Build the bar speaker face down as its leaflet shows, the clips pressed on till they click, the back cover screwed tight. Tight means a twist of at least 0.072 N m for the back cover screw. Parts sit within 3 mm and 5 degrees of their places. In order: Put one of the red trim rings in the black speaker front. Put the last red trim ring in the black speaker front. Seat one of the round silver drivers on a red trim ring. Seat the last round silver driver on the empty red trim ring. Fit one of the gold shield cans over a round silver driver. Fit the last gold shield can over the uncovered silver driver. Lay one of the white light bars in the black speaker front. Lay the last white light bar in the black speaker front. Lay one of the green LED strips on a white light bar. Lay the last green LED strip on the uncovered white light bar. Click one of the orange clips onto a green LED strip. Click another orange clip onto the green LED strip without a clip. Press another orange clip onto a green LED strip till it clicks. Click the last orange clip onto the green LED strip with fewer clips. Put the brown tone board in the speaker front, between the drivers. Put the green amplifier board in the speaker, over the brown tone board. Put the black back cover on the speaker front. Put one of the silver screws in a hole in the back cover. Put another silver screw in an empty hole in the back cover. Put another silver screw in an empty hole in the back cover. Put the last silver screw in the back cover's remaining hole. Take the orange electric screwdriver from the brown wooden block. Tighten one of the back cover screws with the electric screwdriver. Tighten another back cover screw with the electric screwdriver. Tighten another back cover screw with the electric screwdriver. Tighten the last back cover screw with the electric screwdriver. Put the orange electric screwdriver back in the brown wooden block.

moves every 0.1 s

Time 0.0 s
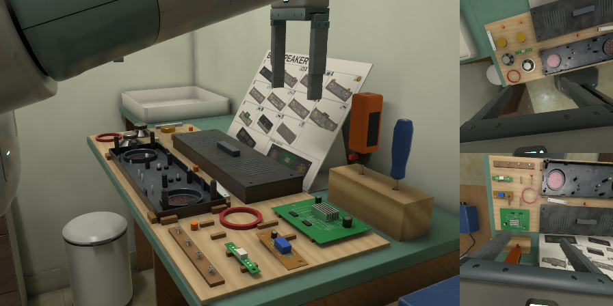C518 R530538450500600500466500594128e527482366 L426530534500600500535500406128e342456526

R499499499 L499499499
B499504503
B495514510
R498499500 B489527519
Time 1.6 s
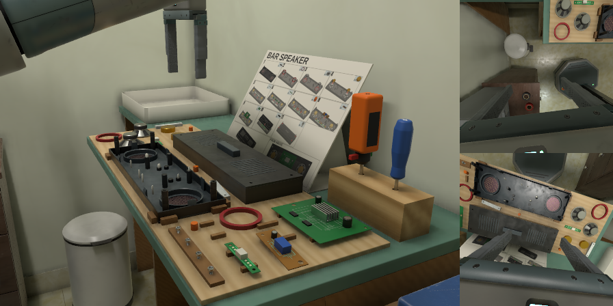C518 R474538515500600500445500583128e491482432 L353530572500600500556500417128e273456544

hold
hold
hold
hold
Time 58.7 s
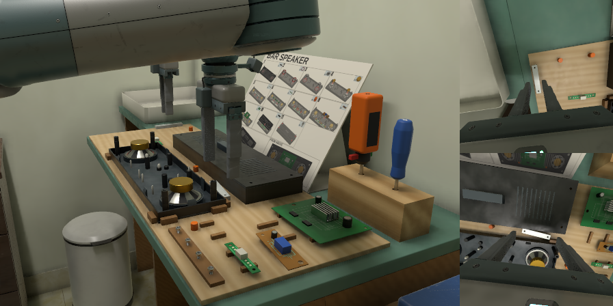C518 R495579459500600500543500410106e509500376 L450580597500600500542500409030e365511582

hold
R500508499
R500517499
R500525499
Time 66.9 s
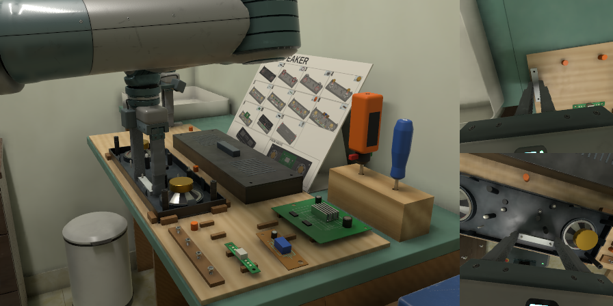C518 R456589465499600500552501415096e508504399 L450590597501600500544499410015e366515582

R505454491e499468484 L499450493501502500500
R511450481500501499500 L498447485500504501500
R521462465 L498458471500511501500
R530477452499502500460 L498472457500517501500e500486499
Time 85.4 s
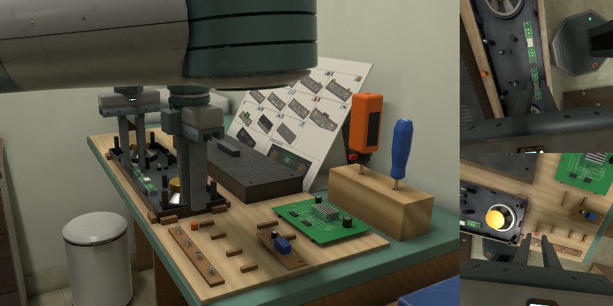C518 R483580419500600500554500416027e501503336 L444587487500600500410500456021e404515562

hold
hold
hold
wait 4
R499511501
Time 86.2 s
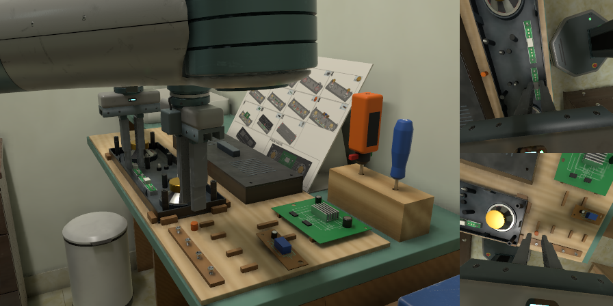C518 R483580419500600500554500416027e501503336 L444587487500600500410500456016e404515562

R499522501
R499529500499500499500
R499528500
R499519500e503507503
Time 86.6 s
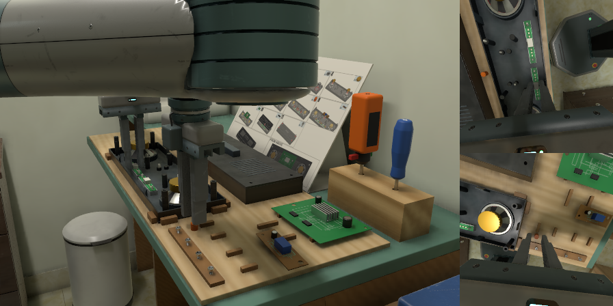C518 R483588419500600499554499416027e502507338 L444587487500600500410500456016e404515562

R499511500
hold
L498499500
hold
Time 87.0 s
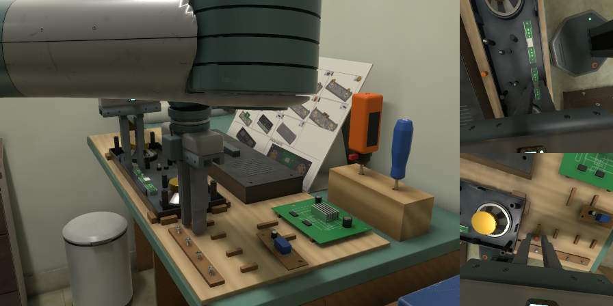C518 R483591419500600499554499416027e502508338 L444587487500600500410500456016e404515562

hold
hold
R499499500500500500473
hold
hold
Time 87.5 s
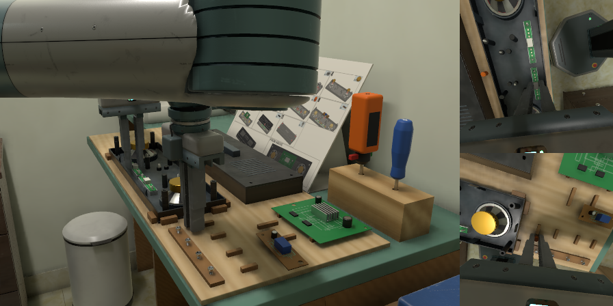C518 R483591419500600499554499416012e502508338 L444587487500600500410500456016e404515562

hold
R498490500 L499490501
R498473500 L499475501
R497458503 L501462509
R495449507500501500500 L505457523
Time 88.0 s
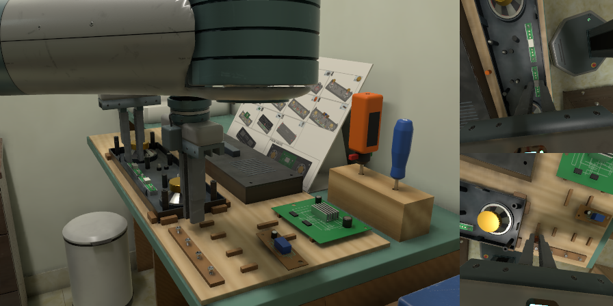C518 R483585419500600500554500416012e501505337 L444582488500600500410500456016e403511562

R490454513500506500500e503474515 L509464540
R485465521500513500500 L513477555
R480479528500519500500 L514489565500500500511
R476489535500523500500 L515496570
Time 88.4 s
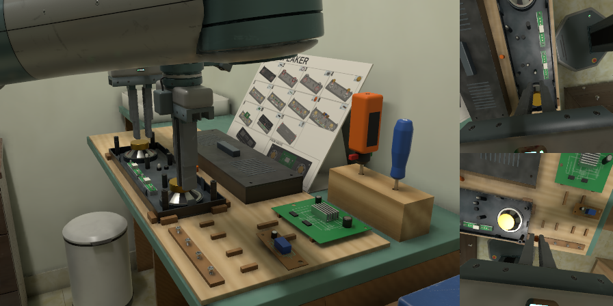C518 R480573424501600500545499411012e503498344 L448573502500600500410500456027e394506569

R473495538500525500500 L516498571
R472498540500525500500e511489558 L516499572e472501517
R471499541500526500500e509489559 L516499572e476500514
R471499541500526500500e507489559 L516499572
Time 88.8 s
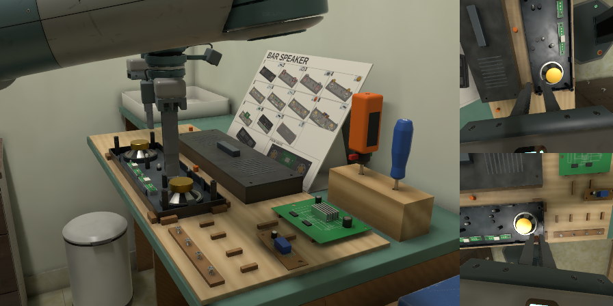C518 R472572437501600499519499402012e507494361 L454573525500600499410500456027e384507574

R471500541501526500500e504492559 L516499572
R473501540501525500500e502494556 L516499571
R475507536501523500500 L516499571
R479516530501519501500 L516499571
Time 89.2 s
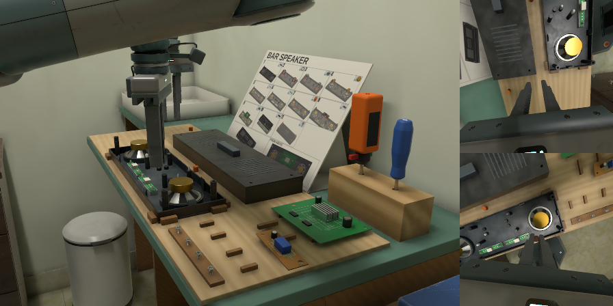C518 R463572450501600499491499400012e508491380 L459573548500600499410500456027e379507577

R484524522500514501500 L517499571
R490529513 L517500571
R494525506501504500500 L517502569
R497516502 L516507565
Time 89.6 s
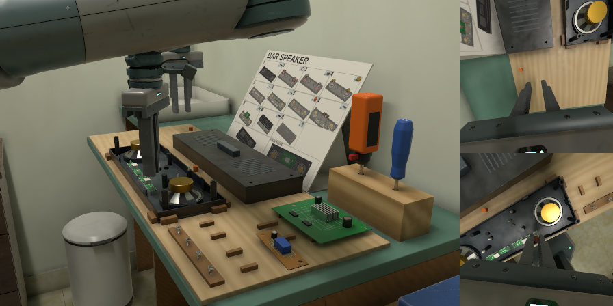C518 R459581455500600499479499402012e508496389 L465573570500600499410499456027e380508576

L513514553
R499502499 L508521535e514508494
L504521519e510508496
L502514508e506507498
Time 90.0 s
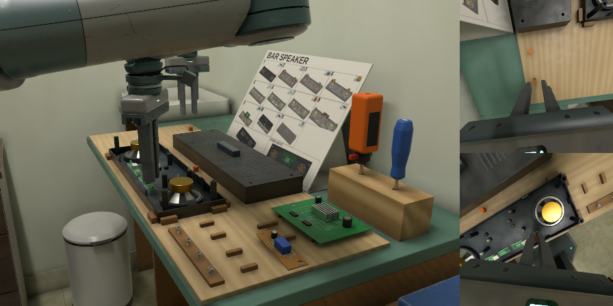C518 R459583456500600500479500402012e509498389 L468578584500600499410499456027e383511575

Re500500500 Le504505498
hold
hold
hold
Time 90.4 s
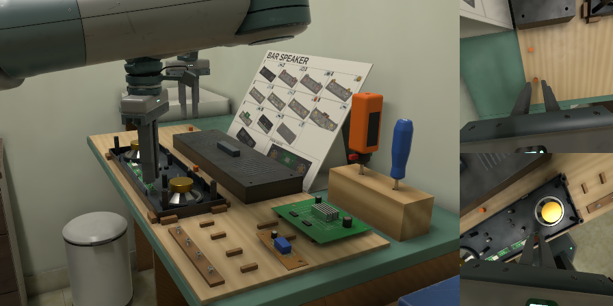C518 R459583456500600500479500402012e509498389 L469580585500600500410500456027e383511575

hold
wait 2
R500499498 L500498497
hold
hold
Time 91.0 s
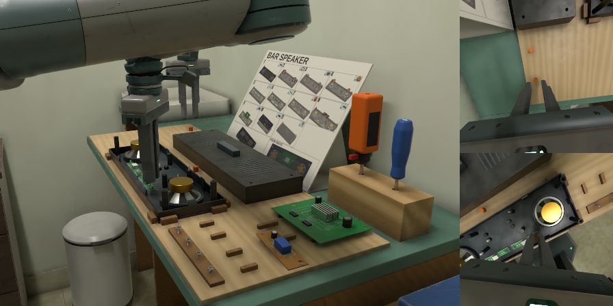C518 R459583455500600500479500402012e509498389 L469580585501600500410500456027e383511575

hold
hold
R500504499499500499500
R500508499499500498500
R499511499
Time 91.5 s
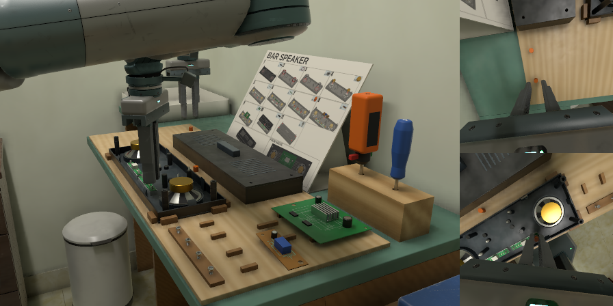C518 R460584455501600499479499402012e509498390 L469580585501600500410500456027e384511575

R499512500
R499512499
R500512499
R500509499
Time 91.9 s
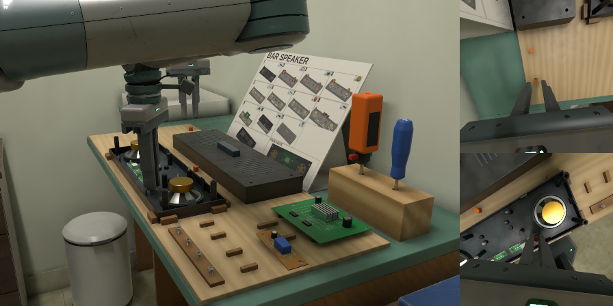C518 R459587455502600499479499402012e509501391 L469580585501600500410500456027e384511575

hold
hold
hold
R500502499
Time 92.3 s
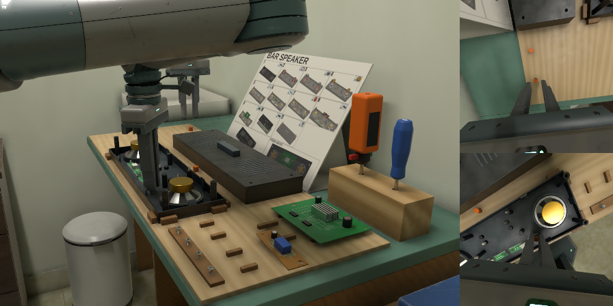C518 R459587455502600499479499402012e509501391 L469580585501600500410500456027e384511575

R500499499
R500498499
hold
hold
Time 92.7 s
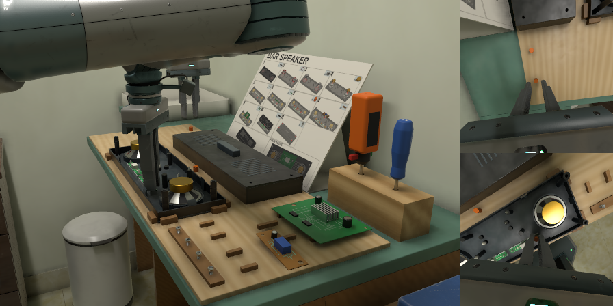C518 R459587455502600499479499402012e509501391 L469580585500600500410500456027e384511575

hold
R499498499500500500510
R499498499500500500505
hold
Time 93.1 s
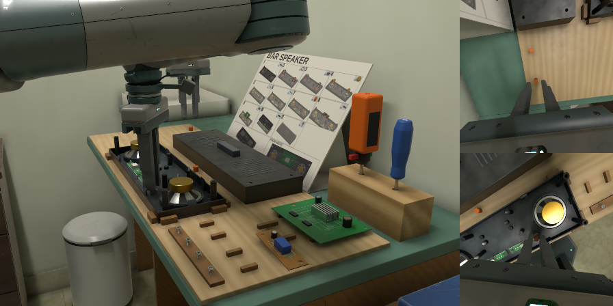C518 R459587455502600499479499402017e509501391 L469580585501600500410500456027e383511575

hold
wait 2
L500512499
L501524499
L501530499500500501500
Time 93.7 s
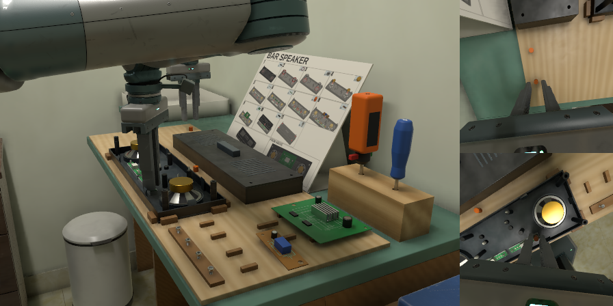C518 R459587455502600499479499402017e509501391 L469584585500600500410500456027e384513575

L501528500
L500519500
hold
L499504499
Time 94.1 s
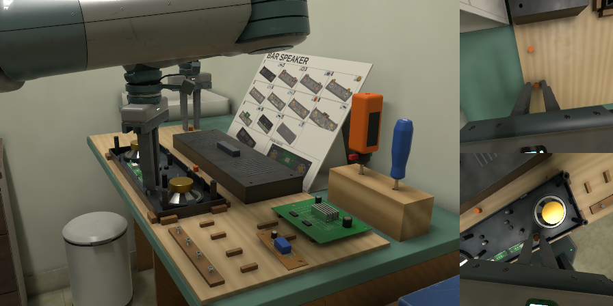C518 R459587455502600499479499402017e509501391 L469591585500600500410499456027e385517574

hold
hold
hold
hold
L499498499500500500473
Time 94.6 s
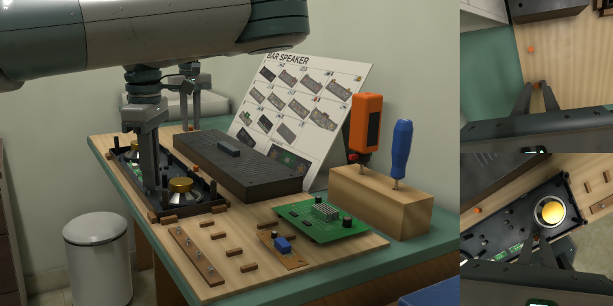C518 R459587455502600499479499402017e509501391 L470591585500600500410500456027e385517574

hold
hold
hold
R500491499 L499490499
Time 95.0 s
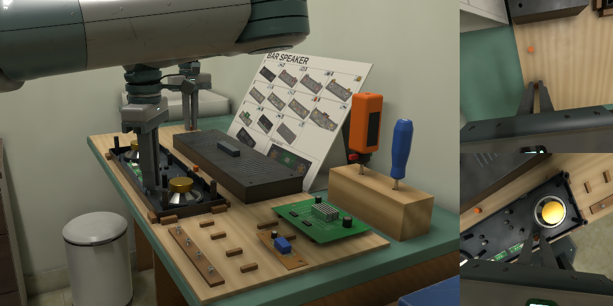C518 R459587455501600499479499402017e509501391 L469591585500600500410499456012e385517574

R500476499e499483495 L500474499
R505464494501502501500e498476483 L498457495
R512459486501506501500e498474469 L496445488
R524465475501511501500e499481451 L491450473e493474502
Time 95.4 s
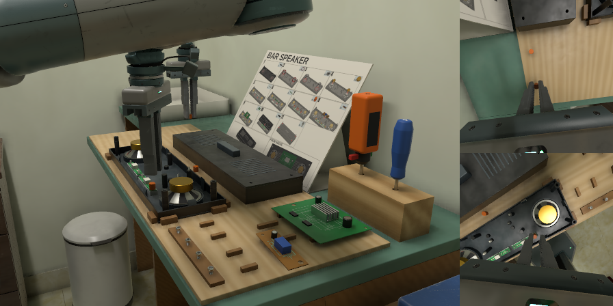C518 R462577453501600500475500403017e508494386 L469578583500600500410500456012e384512575

R535477465500516501500e499492439 L486465455
R544488457500520501513e497501429 L481481441
R548496453500522500500e494507427 L477492432
R550499451500522500500e490509428 L476496429
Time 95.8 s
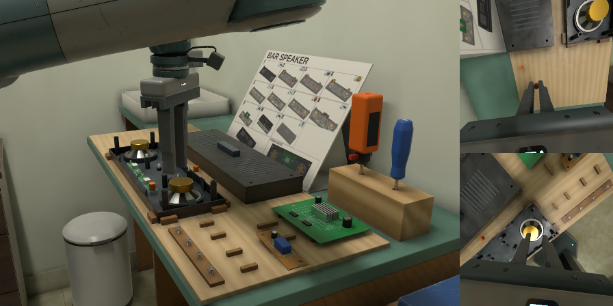C518 R475573440500600500456500410030e507493365 L463572565500600501410501456012e379507577

R550499451500522500500 L475499427
R550499451500523500500 L475499427
R550499450499523499500 L475500427
R550500450499523499500 L475500427
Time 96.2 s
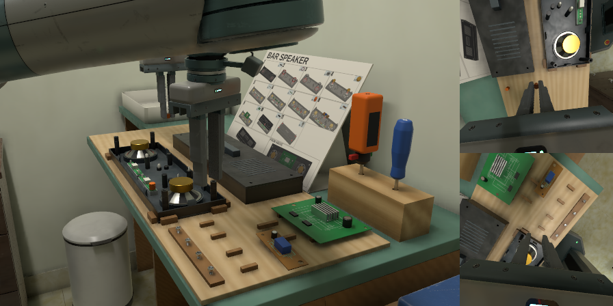C518 R491573425499600500435500424030e502496343 L456571543500600501410501456012e378506577

R550500450499523499500 L476501427
R550499451499523499500e479510454 L475500427e519496492
R550499451499523499500e480508460 L476500427499501500500
R548502453500522499500e481507466 L475500427
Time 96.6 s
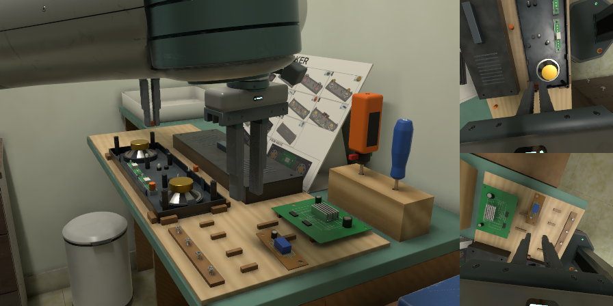C518 R509573407499600500416500445030e494501324 L447572517501600501410501457012e384505574

R544508457500521499500e484510472 L475500427
R534515466500516499500 L477506433
R522521478499510499500 L480516443499500501500
R511519488499505499500 L485526459
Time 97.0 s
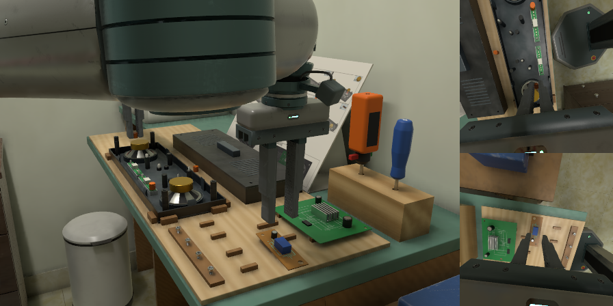C518 R518578399500600500410500457030e491503318 L442574500500600501410501457012e392505570

R504513496 L490531475
L494527488
L497517495
hold
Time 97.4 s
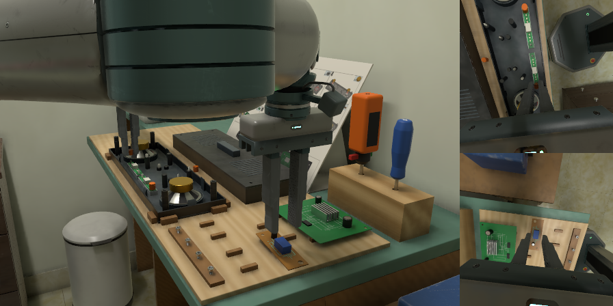C518 R519580398500600500409500458030e491505318 L440582496500600500410500457012e396511568

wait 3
R499498500
hold
L498499501
R498498501 L498500502
R498498501
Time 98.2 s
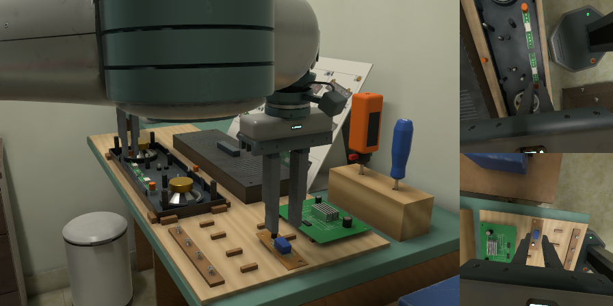C518 R519580398500600500409500458030e491505318 L440583496500600500410500457012e396511568

hold
hold
R499498500
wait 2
L499503500501500500500
L499507500502500500500
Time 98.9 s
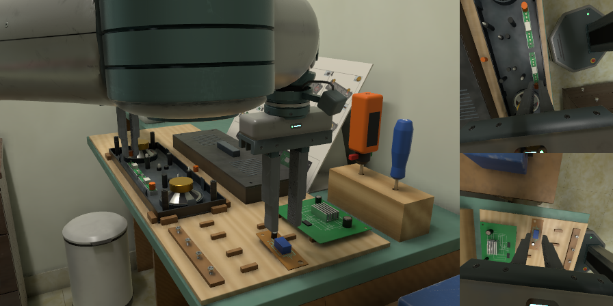C518 R519580398500600500409500458030e491505318 L440583496500600500410500457012e396511568

L499510500
L498512500
L498513500
L498513500
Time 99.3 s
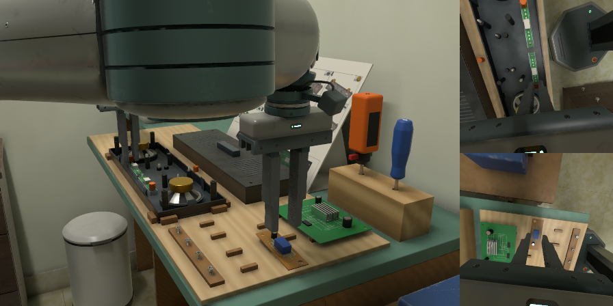C518 R519580398500600500409500458030e491505318 L440587496499600502410500457012e396513567

hold
hold
hold
hold
L499502501
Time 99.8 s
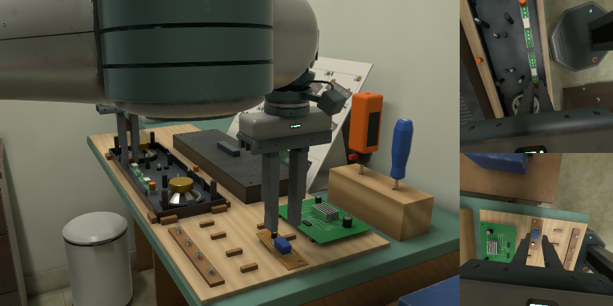C518 R519580398500600500409500458030e491505318 L440587496500600502410500457012e397514567

L499499501
L499498501
hold
hold
hold
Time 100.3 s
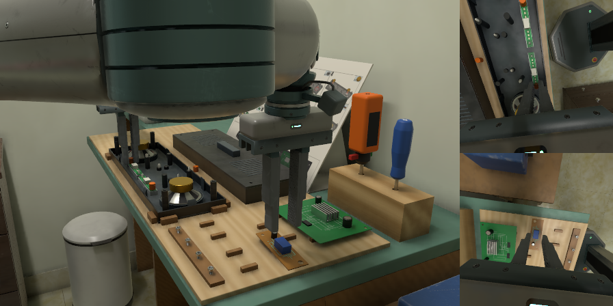C518 R519580398500600500409500458030e491505318 L440587496499600501410500457012e396514567

L499498500501500499510
L499498500501500499505
hold
L499499500500500500500
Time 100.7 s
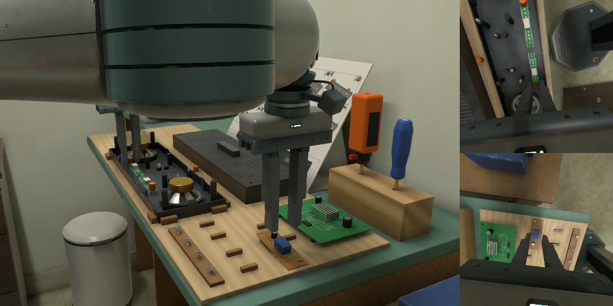C518 R519580398500600500409500458030e491505318 L440587496500600502410501457017e397514567

hold
hold
hold
L499483501499500500500
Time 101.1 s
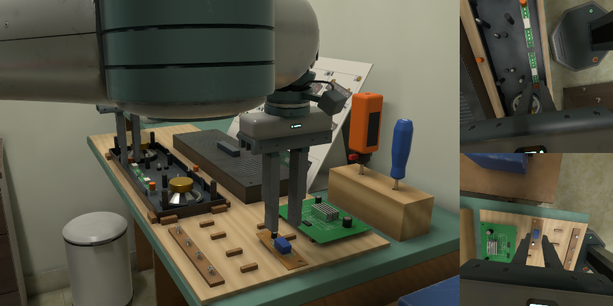C518 R519580398500600500409500458030e491505318 L440587496500600502410501457017e397514567

L500467503
L507457515498500499500
L515459529
L524472545
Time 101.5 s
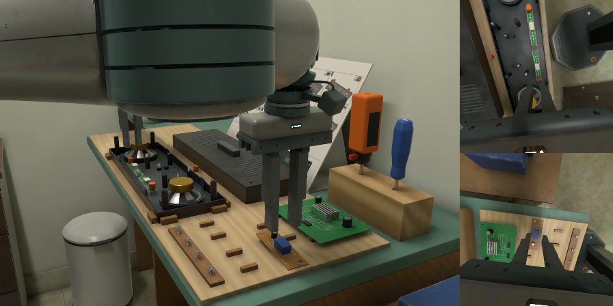C518 R519580398500600500409500458030e491505318 L442576499500600501410501457017e394508569

L530484556499500500510
L533494562e482498510
L534498565
L534499566
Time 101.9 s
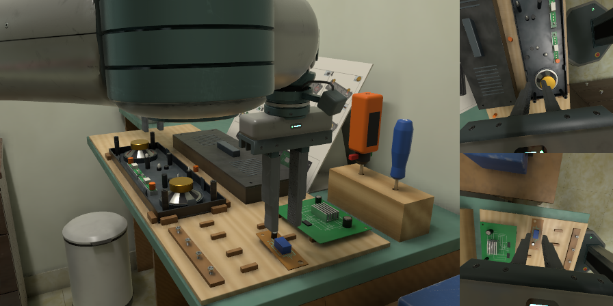C518 R519580398500600500409500458030e491505318 L454573520500600499410499457027e387506573

L534499566
L534500566
L535500566
L535500566e510502495
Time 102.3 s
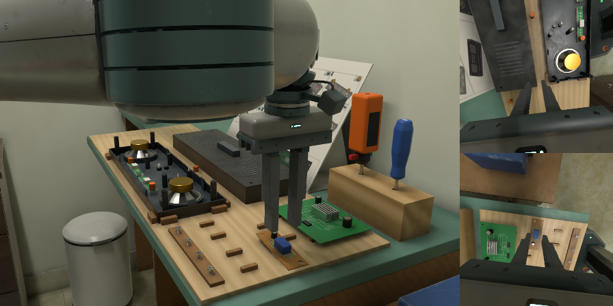C518 R519580398500600500409500458030e491505318 L464572538500600499410499457027e386507573

L535501566e515499492
L533505563
L529511558
L521518542
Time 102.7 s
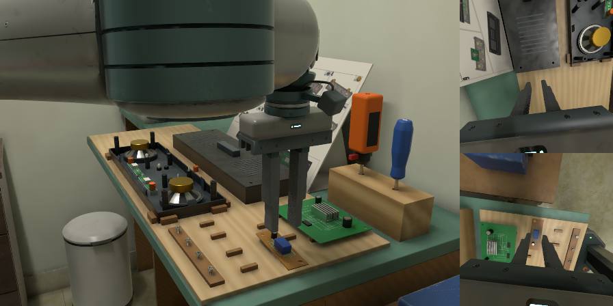C518 R519580398500600500409500458030e491505318 L476574560499600498410499457027e392509570

L513522527
L506519513
hold
hold
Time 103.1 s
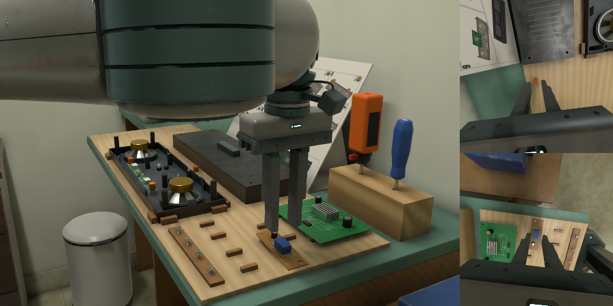C518 R519580398500600500409500458030e491505318 L479580564500600499410500457027e393511569

hold
hold
L500512500
L500524500501500500500
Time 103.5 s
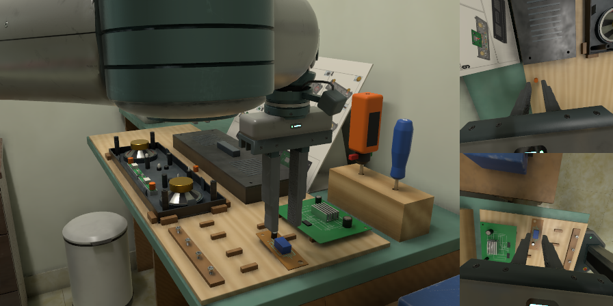C518 R519580398500600500409500458030e491505318 L479581565500600500410500457027e393512569

L500530500
L500528500
L499519500
L498511500
